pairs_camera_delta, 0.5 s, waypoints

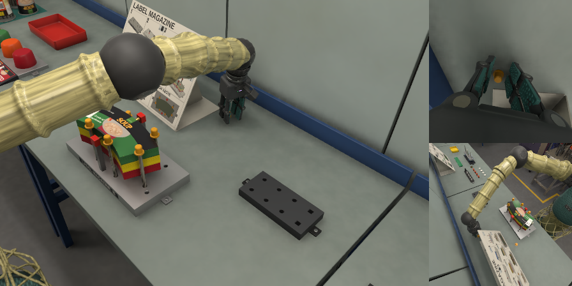R 52 -97 1270, -8 67 74, -87 31 -38, 32. Base. Camera 784, 1 -76 -65

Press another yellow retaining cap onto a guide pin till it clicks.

position x=+0 y=+0 z=+0 grip=-25 | base forward=+0 left=+0 turn_left=+0.0
